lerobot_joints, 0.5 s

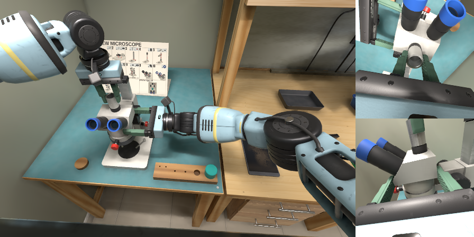R joints 89 0 -115 54 -142 -43 -137, 517 193 216, -1 100 -1, 100 1 4, 86. L joints 107 41 -86 89 90 -94 -125, 536 240 302, 4 0 -100, -12 99 0, 31. Torso joints 486. Base. Head 3 47. Camera 134 4 649, 68 3 -73, 5 -100 0
{"right_j1.pos": 89.4, "right_j2.pos": -0.2, "right_j3.pos": -115.2, "right_j4.pos": 53.6, "right_j5.pos": -142.3, "right_j6.pos": -43.2, "right_j7.pos": -137.3, "right_grip.pos": 78, "left_j1.pos": 106.8, "left_j2.pos": 40.9, "left_j3.pos": -85.7, "left_j4.pos": 88.8, "left_j5.pos": 89.5, "left_j6.pos": -94.1, "left_j7.pos": -125.0, "left_grip.pos": 28, "t1.pos": 486.5, "forward.pos": 0.0, "left.pos": 0.0, "turn_left.pos": 0.0, "pan.pos": 2.9, "tilt.pos": 47.0}

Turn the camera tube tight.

{"right_j1.pos": 89.8, "right_j2.pos": 0.1, "right_j3.pos": -115.0, "right_j4.pos": 54.3, "right_j5.pos": -142.2, "right_j6.pos": -42.8, "right_j7.pos": -137.5, "right_grip.pos": 77, "left_j1.pos": 107.7, "left_j2.pos": 41.3, "left_j3.pos": -86.3, "left_j4.pos": 89.4, "left_j5.pos": 90.4, "left_j6.pos": -93.7, "left_j7.pos": -157.2, "left_grip.pos": 24, "t1.pos": 485.1, "forward.pos": 0.1, "left.pos": 0.0, "turn_left.pos": 0.0, "pan.pos": 2.9, "tilt.pos": 47.0}
